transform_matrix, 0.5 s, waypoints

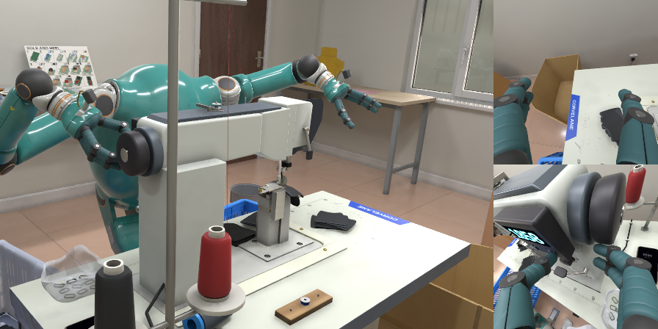R 520 -374 307, 64 55 -53, 48 -83 -28, 54, tips 0 -37 145, 12 34 147, -12 34 146. L 563 393 331, 80 25 -55, 11 -96 -27, 126, tips 0 75 145, 12 -74 147, -12 -74 147. Base. Camera 1417 -832 586, -72 64 -29, 65 76 6
right matrix: 0.599 0.479 0.642 0.520 0.073 -0.831 0.552 -0.374 0.797 -0.284 -0.533 0.307; gripper: 0.054; thumb: 0.000 -0.037 0.145; index: 0.012 0.034 0.147; middle: -0.012 0.034 0.146
left matrix: 0.592 0.111 0.798 0.563 -0.155 -0.956 0.248 0.393 0.791 -0.271 -0.549 0.331; gripper: 0.126; thumb: 0.000 0.075 0.145; index: 0.012 -0.074 0.147; middle: -0.012 -0.074 0.147
base: 0.000 0.000 0.000

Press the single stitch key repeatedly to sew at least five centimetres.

right matrix: 0.599 0.474 0.646 0.522 0.068 -0.833 0.548 -0.374 0.798 -0.284 -0.531 0.307; gripper: 0.053; thumb: 0.000 -0.036 0.146; index: 0.012 0.035 0.147; middle: -0.012 0.035 0.147
left matrix: 0.593 0.111 0.798 0.564 -0.155 -0.956 0.248 0.393 0.790 -0.270 -0.550 0.330
